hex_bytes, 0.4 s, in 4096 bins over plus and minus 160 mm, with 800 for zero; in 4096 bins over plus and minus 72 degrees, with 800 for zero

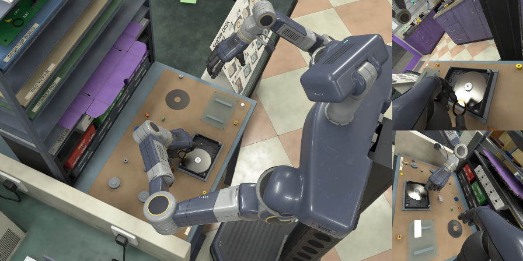R 144 1253 934, 0 100 1, -91 0 -42, 96, tips 15 -12 123, 21 106 124, 4 106 125, -13 107 122, -28 104 102. L -13 1434 693, -1 100 0, -91 -1 -41, 15, tips 17 -26 107, 18 -68 108, 6 -44 64, -10 -41 58, -22 -41 52. Base. Camera 2359, 2 88 48, 100 -3 0

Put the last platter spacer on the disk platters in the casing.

7FC7FE8028008008000008008008008008008008008008008008008008008008009595E48A07FF7FA874FF5800800800800800800800800800800800800800800800800800800
